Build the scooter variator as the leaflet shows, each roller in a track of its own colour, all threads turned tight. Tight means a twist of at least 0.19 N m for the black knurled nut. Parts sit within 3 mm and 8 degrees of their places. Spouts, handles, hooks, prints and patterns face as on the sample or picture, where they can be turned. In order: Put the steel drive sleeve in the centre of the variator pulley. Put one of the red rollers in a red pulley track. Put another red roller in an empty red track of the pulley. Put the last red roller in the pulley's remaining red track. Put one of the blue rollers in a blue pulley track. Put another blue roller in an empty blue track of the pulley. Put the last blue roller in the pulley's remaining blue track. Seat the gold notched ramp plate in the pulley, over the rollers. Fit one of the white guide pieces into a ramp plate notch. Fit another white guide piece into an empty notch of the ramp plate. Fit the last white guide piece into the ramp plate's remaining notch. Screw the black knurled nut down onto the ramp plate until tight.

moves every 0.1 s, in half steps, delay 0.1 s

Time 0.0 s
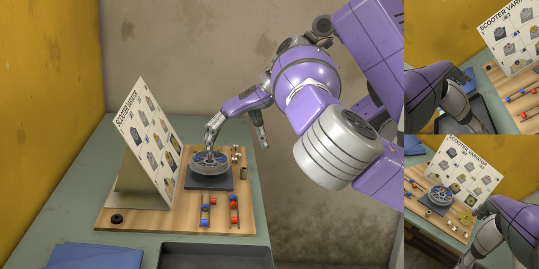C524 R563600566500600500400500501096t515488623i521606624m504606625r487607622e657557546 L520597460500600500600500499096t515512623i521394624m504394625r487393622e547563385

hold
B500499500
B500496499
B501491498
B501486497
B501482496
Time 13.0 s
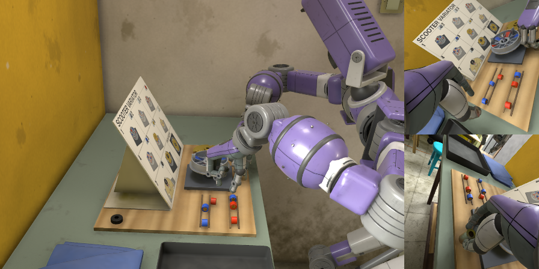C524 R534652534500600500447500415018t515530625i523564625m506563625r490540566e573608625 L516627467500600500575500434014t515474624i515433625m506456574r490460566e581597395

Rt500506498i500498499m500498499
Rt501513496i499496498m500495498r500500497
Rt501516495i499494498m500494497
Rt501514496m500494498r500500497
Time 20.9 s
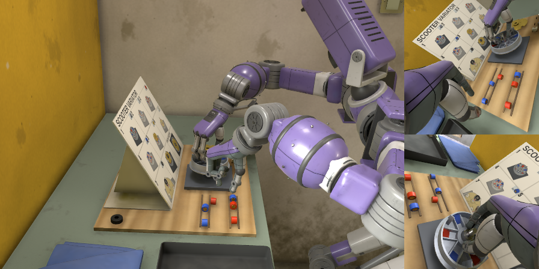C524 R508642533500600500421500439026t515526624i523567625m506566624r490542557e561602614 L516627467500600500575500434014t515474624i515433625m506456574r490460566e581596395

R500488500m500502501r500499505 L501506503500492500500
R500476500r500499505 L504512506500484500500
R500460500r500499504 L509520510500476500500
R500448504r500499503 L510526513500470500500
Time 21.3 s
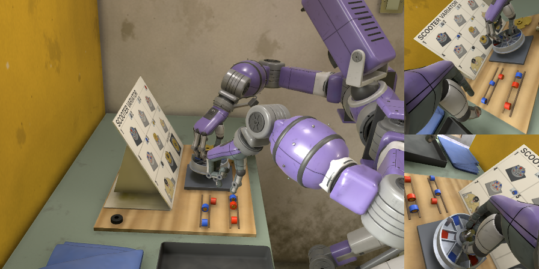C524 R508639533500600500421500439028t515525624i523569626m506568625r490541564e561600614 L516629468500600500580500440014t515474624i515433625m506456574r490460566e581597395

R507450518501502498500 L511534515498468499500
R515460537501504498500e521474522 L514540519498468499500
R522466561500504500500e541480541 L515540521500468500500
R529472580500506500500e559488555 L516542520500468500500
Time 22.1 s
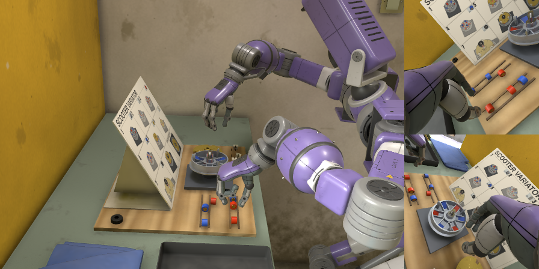C524 R517624558500600500417500444028t515525624i523569626m506569625r490540566e582595632 L522645475500600500599500485014t515474624i515433625m506456574r490460566e571601400

R534492593500506500500 L504518506500472500500
R534496593500506500500 L503512503500480500500
R533500590501506498500 L502506501500488500500
R530506582501506498500
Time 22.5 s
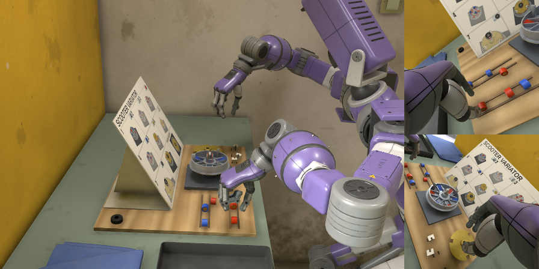C524 R525623581500600500415500448028t515525624i523569626m506569625r490540566e601597639 L523649476500600500600500504014t515474624i515433625m506456574r490460566e566602403

R527512570501506498500
R520514554500506500500
R512516533
R506516516503504499500
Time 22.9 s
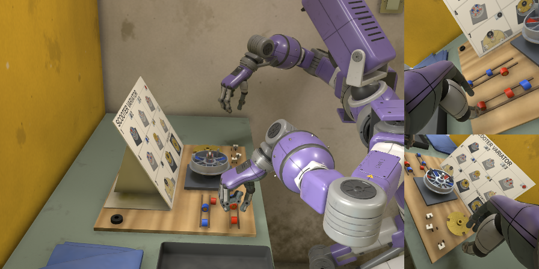C524 R530625593500600499413500451028t515525624i523569626m506569625r490540566e612598642 L523649476500600500600500505014t515474624i515433625m506456574r490460566e566602403

R502510505
R499504502500500500500
hold
R500500500
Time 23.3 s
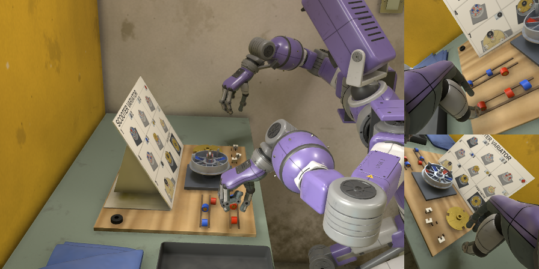C524 R530627594500600500412500452028t515525624i523569626m506569625r490540566e613598642 L523649476500600500600500505014t515474624i515433625m506456574r490460566e566602403

L500502500
L500516500
L500530500
L501528498
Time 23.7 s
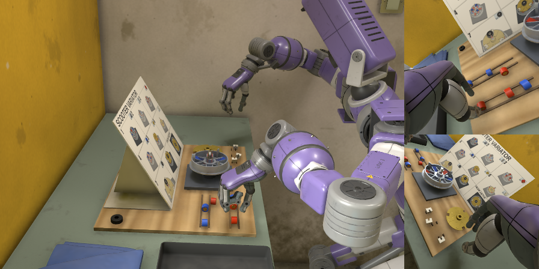C524 R530627594500600500412500452028t515525624i523569626m506569625r490540566e613598642 L523651476500600500600500505014t515474624i515433625m506456574r490460566e566604404

L501520498e501498498
Re499496502 L500514500e500500500
L500510500e500502500
L500506500e500502500
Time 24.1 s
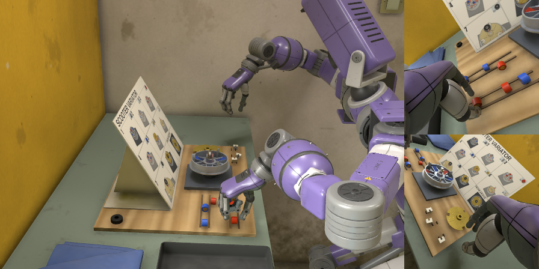C524 R530627594500600500412500452028t515525624i523569626m506569625r490540566e613597642 L523655476500600500600500504014t515474624i515433625m506456574r490460566e566604403

L500502500
hold
hold
Lt500494500i500504500
hold
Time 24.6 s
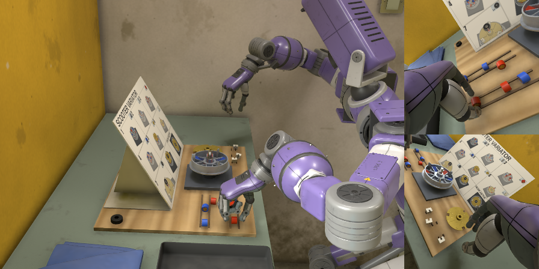C524 R530627594500600500412500452028t515525624i523569626m506569625r490540566e613598642 L523656476500600500600500505014t515474624i515433625m506456574r490460566e566604403

Li500504500
Lt500495500i500504500
Lt500496500i500504500
Lt500496500i501504500
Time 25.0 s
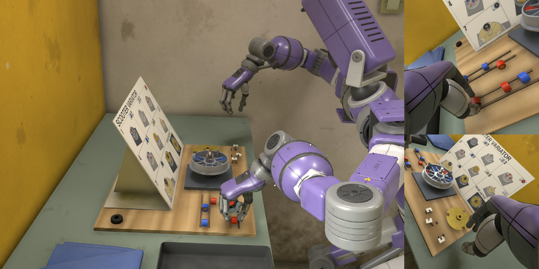C524 R530627594500600500412500452028t515525624i523569626m506569625r490540566e613598642 L523656476500600500600500505004t515467625i515438625m506456574r490460566e566604403

Lt500501500i500503500
Lt500495499i500504499
Lt501491497i501507497m500500497r500500497
Lt502487495i502510496
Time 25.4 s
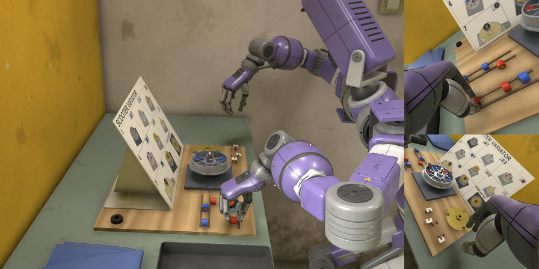C524 R530627594500600500412500452028t515525624i523569626m506569625r490540566e613598642 L523656476500600500600500505003t515466625i516440626m506456574r490460566e566604403

L500494500t501488496m500500497
L500482500i502511497m500500497r500500497
L499470508500502500500m500500497
L495458522502502501500m500500497r500500497
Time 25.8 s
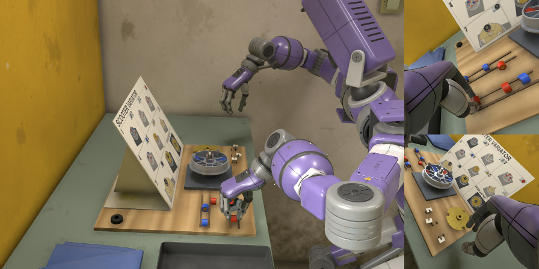C524 R530627594500600500412500452028t515525624i523569626m506569625r490540566e613598642 L523653476500600500600500504001t515465624i516440625m506456570r490460562e565603404

L489450541503502499500
L486444559503502499500m500500497r500499497
L483442575504502500500e434472559
L483444582504502500500e434468568
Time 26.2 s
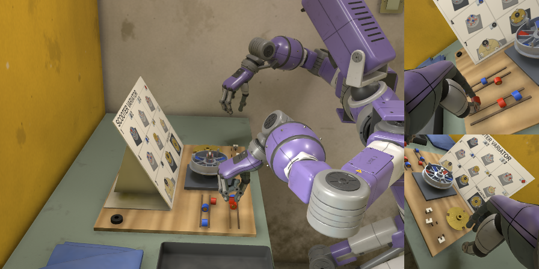C524 R530627594500600500412500452028t515525624i523569626m506569625r490540566e613598642 L520642487501600502600499503001t515465624i516441625m506456567r490459559e554599413

L480448583504502500500m500500497r500499498e439468576
L478452586504504500500
L479456591506504502500
L480464589506502502500m500499498r500499499
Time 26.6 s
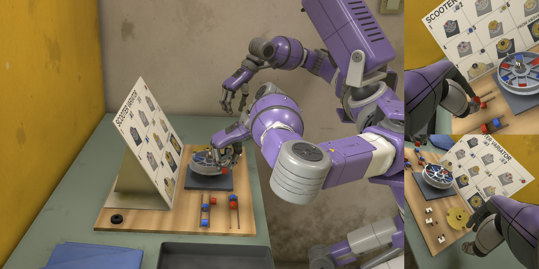C524 R530627594500600500412500452028t515525624i523569626m506569625r490540566e613598642 L516631506501600505600499500002t515465624i516441625m506456564r490458557e542593430

L479472591506502501500
L477480595e468484584
L478496593504502500500e475490585
L480518587506504501500e481506576
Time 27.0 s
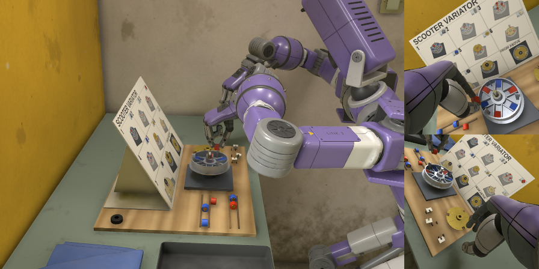C524 R530627594500600500412500452028t515525624i523569626m506569625r490540566e613597642 L511625526501600509600499499002t515465624i516441625m506455562r490457556e535590449

L485536565506504502500e487520551
L492548540506502502500e493528527
L496546520506502501500
L498534506
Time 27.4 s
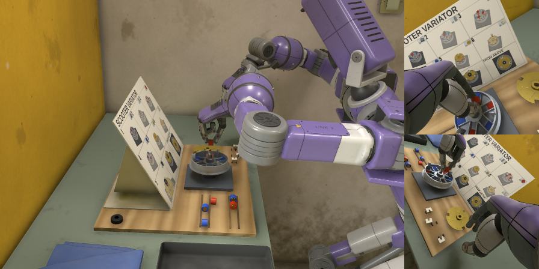C524 R530627594500600500412500452028t515525624i523569626m506569625r490540566e613597642 L508633539501599512600499497002t515465624i516441625m506455562r490457556e533595457

L500520500502502501500
Lt502489497
L500502500502500501500
L498500499
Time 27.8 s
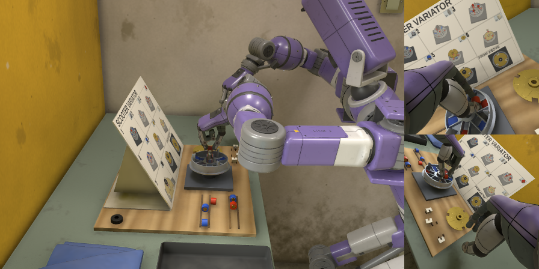C524 R530627594500600500412500452028t515525624i523569626m506569625r490540566e613597642 L508637539501599514600500496002t515465624i516441625m506455562r490457556e533597456

hold
hold
L501508498500494500500
L501518498501490498500
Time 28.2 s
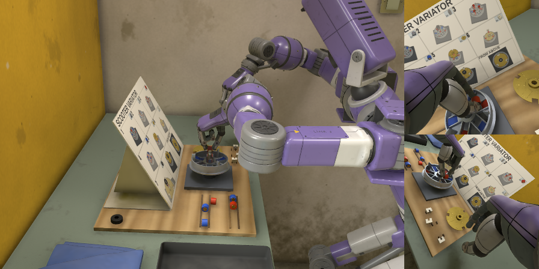C524 R530627594500600500412500452028t515525624i523569626m506569625r490540566e613597642 L508637539500599514600500497002t516465624i516441625m506455562r490457556e533597456

L503522499499494497500
L500520500
L500516500
L500512500
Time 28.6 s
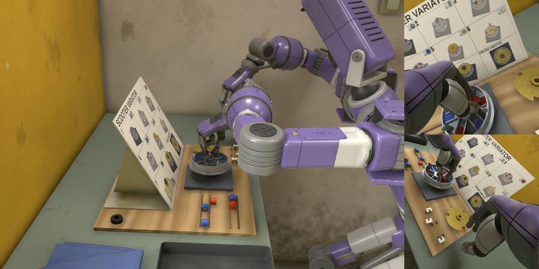C524 R530627594500600500412500452028t515525624i523569626m506569625r490540566e613597642 L508641539501599514600499501002t516465624i516441625m506455562r490457556e533599457

L500506500
L500502500
hold
hold
Lt501495498i501506498
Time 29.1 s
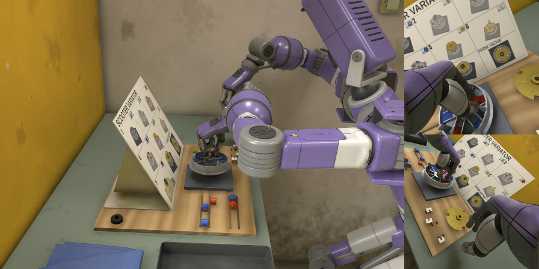C524 R530627594500600500412500452028t515525624i523569626m506569625r490540566e613597642 L508643539501599514600499500002t516465624i516441625m506455562r490457556e533600456

Lt500501500i500501500
Li500499500
Lt500501500i500498500
Lt500502500i500498500
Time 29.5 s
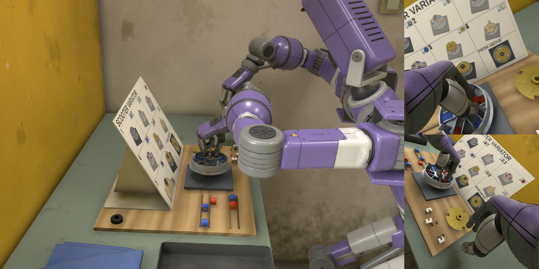C524 R530627594500600500412500452028t515525624i523569626m506569625r490540566e613597642 L508643539501599514600499500005t516467624i516439626m506455562r490457556e533600456

Lt500503500i500497500
Lt500505500i499496500m500501504r500501504
Li499497500r500502506
Lt499502500m500500507r500503507
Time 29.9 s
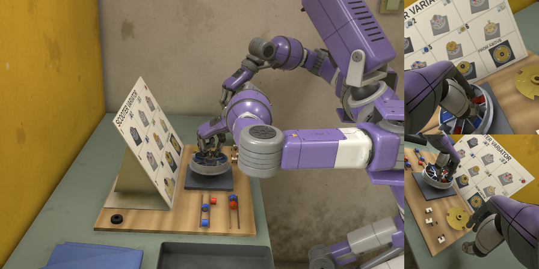C524 R530627594500600500412500452028t515525624i523569626m506569625r490540566e613597642 L508643539501599514600499500010t516471624i516435626m507456565r490458559e533600456

Lt499501500r500501505
L500492500m500500504r500501504
L500480500
L502466496m500500502r500500502
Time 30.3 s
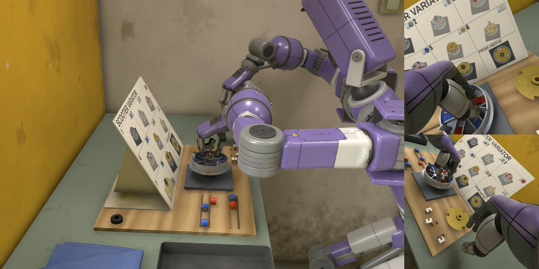C524 R530627594500600500412500452028t515525624i523569626m506569625r490540566e613597642 L508641539501599514600499501011t515472624i515435626m507456570r490460565e533599457

L501454492497502501500m500500502e502468496
L501452472495504502500m500500502e505466478
L502462444496506500500m500500502e512478446
L502480423496506500500e519490425
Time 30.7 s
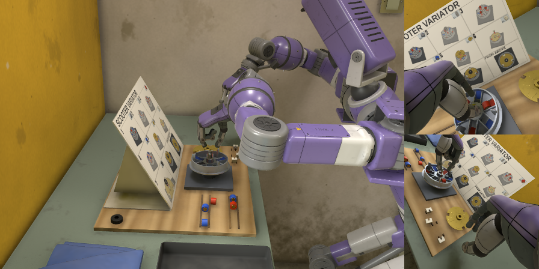C524 R530627594500600500412500452028t515525624i523569626m506569625r490540566e613597642 L509631533501599511600500498011t515472624i515435626m507456572r490460566e534593451

L504500413493506501500m500500502e524502419
L504520413493508501500e530514415
L504534415494508499500e535518417
L504542419494506499500
